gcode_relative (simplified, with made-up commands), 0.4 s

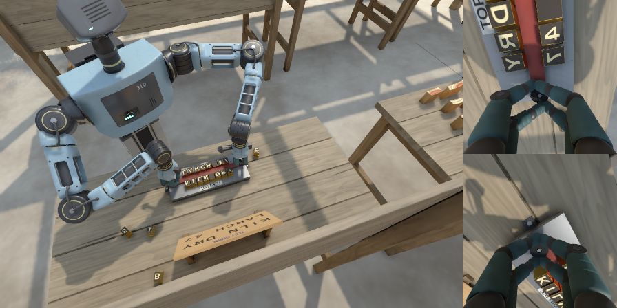R 300 -47 915, 0 -1 -100, -56 83 -1, 0, tips 21 -4 128, 19 5 130, -19 3 129, -19 -4 129. L 423 226 918, 1 0 -100, -84 55 -1, 0, tips 20 -1 126, 19 -11 132, -19 2 125, -19 10 130. Base. Camera 797 -151 1791, -41 36 -84, 68 74 -1

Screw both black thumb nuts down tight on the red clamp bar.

T1 G91 G1 X0.6 Y-0.2 Z-0.2 A-0.1 B0.2 C-1.1 S28.9
T1 M100 (thumb) -1.4 -7.5 1.1
T1 M100 (index) 0.0 10.0 1.7
T1 M100 (middle) 0.0 9.9 1.5
T1 M100 (ring) 0.0 -10.4 1.7
T2 G91 G1 X-0.4 Y-0.5 Z-0.5 A0.4 B0.0 C-0.7 S26.9
T2 M100 (thumb) 0.1 7.3 1.3
T2 M100 (index) 0.0 -9.3 1.2
T2 M100 (middle) 0.0 -16.3 2.2
T2 M100 (ring) 0.0 7.2 1.9
